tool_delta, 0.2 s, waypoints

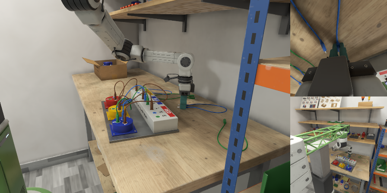R 184 367 892, -1 100 0, -13 0 -99, 11. Base. Camera 387, 0 33 94, 100 1 0

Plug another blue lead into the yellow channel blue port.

R516537494500500472489 B500500500
